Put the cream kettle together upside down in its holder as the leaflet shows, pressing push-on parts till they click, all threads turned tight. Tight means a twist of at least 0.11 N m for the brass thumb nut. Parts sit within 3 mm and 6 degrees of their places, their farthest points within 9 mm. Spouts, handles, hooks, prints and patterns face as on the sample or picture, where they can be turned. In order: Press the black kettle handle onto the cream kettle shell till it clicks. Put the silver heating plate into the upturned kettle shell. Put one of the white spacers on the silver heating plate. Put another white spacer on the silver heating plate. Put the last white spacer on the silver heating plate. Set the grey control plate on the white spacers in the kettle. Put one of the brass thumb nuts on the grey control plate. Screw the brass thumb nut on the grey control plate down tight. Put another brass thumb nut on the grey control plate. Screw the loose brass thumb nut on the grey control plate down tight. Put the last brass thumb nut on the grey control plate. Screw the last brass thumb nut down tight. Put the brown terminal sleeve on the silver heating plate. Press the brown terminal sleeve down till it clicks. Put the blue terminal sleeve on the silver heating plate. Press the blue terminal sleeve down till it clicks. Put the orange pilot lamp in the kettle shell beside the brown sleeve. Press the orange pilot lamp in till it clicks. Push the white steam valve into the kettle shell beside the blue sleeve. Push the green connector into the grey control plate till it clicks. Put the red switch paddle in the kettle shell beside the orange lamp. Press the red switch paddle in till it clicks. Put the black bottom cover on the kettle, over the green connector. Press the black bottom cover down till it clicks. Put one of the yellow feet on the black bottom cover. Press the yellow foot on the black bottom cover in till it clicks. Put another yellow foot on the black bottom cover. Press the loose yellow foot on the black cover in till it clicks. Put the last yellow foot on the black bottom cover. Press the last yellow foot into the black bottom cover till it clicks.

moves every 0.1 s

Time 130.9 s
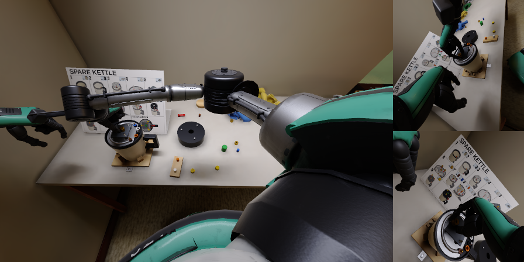C550 R425598333501600502469498595001t503534625i528555625m507545568r490541561l478540554e517551325 L386592314499600500426500433022t515479624i515427625m506457574r490460566l479461560e384552219 E468548

Rt509512498i494488496r500500501l500500501
Rt509507499i494491497
Rt509506499i495492497
Rt509506499i496492497
Rt509507498i496492496
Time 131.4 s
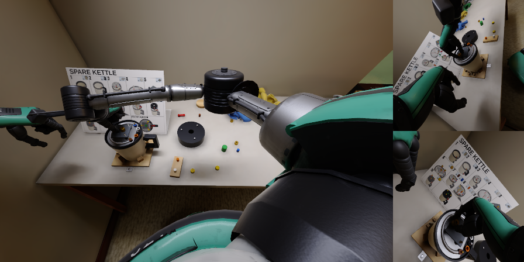C550 R425598333501600502469498595000t507535625i524555626m507545569r490541561l478540555e517551325 L386592314499600500426500433022t515479624i515427625m506457574r490460566l479461560e384552219 E468548

Rt510508497i496492496m500500501
Rt510509497i495491496r500500501
Rt510510497
Rt509511497i497490497l500500501
Rt508512496
